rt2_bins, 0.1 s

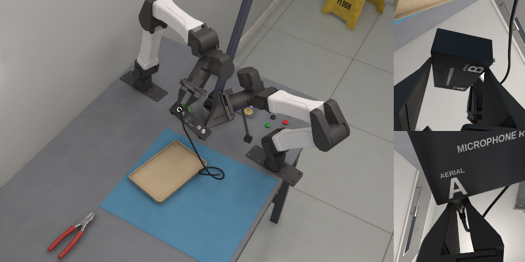R 247 21 218, 80 3 -60, -30 89 -36, 14. L 181 93 144, 81 -54 -22, 51 46 73, 74. Camera 1170 733 1395, -56 -38 -74, -62 79 6

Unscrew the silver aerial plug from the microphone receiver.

0 128 128 128 142 140 148 219 128 128 128 128 128 128 19
